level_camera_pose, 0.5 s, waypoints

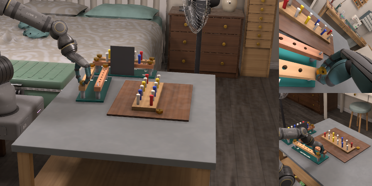R -211 581 1726, -1 100 0, 83 0 -56, 18, tips 14 24 105, 18 55 106, 3 54 105. Base. Camera 662, 1 34 94, 100 -2 0
R447645681499600500583500444018t500500500i500500500m500500500 B500500500

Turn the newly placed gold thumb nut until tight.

R447645681501600500507500400003t500516494i499490497m501495498
